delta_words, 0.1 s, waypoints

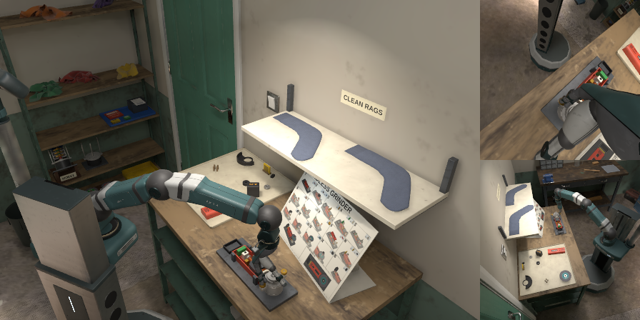R 77 1017 879, 39 80 -45, -53 60 60, 96, tips 15 -12 123, 21 103 125, 4 103 125. Base. Camera 1139, -1 54 84, 100 2 0

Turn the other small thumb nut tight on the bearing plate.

R left 39 down 4 near 12 cw 55t500500500i500504498m501505500 B500500499
